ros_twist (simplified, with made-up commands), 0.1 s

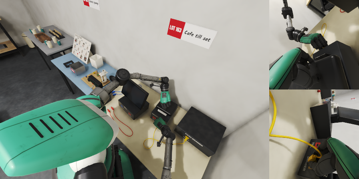R 506 175 47, 52 36 -78, -54 84 4, 2, tips 15 35 123, 16 58 125, 7 46 62, -10 43 56, -22 42 51. L 571 264 149, 32 -20 -93, 51 86 -1, 12, tips 14 -29 124, 15 -68 125, 6 -44 74, -10 -40 66, -21 -39 60. Base. Camera 163 -207 963, 19 65 -74, 96 -26 2

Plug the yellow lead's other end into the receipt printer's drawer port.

right_twist: {linear: {x: 0.000, y: 0.000, z: 0.000}, angular: {x: 0.00, y: 0.00, z: 0.00}}
right_gripper: {position: 0.000}
right_thumb: {thumb_x: 0.000, thumb_y: 0.000, thumb_z: 0.000}
right_index: {index_x: 0.000, index_y: 0.000, index_z: 0.000}
right_middle: {middle_x: 0.000, middle_y: 0.000, middle_z: 0.000}
right_ring: {ring_x: 0.000, ring_y: 0.000, ring_z: 0.000}
right_little: {little_x: 0.000, little_y: 0.000, little_z: 0.000}
left_twist: {linear: {x: 0.000, y: 0.000, z: 0.000}, angular: {x: 0.00, y: 0.00, z: 0.00}}
left_gripper: {position: 0.024}
left_thumb: {thumb_x: 0.000, thumb_y: 0.000, thumb_z: 0.000}
left_index: {index_x: 0.000, index_y: 0.000, index_z: 0.000}
left_middle: {middle_x: 0.000, middle_y: 0.000, middle_z: 0.000}
left_ring: {ring_x: 0.000, ring_y: 0.000, ring_z: 0.000}
left_little: {little_x: 0.000, little_y: 0.000, little_z: 0.000}
cmd_vel: {linear: {x: 0.000, y: 0.000}, angular: {z: 0.00}}
